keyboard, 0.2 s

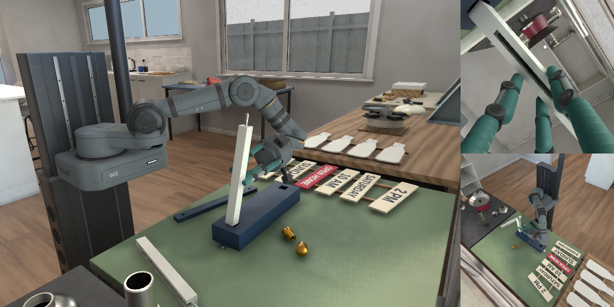R 14 315 733, -63 13 -77, 78 10 -62, 38. Base. Camera 489, -1 32 95, 100 2 0

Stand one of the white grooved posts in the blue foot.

> d9 f1 w2 x37
